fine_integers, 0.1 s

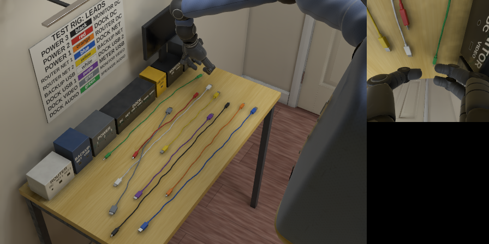R 840 -653 64, -7 -37 -92, 99 -17 -1, 25, tips 0 -24 159, 15 23 160, -15 23 160. Base. Camera -13 810 1370, 39 -61 -69, -84 -55 0
84001,-65293,6422,21903,18441,-4421,2497,0,-2410,15865,1517,2339,16016,-1517,2334,15987,0,0,0

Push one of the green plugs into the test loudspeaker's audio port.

84127,-65249,5466,20292,18140,-5699,2540,0,-2509,15858,1517,2392,16029,-1517,2376,16020,22,1,6
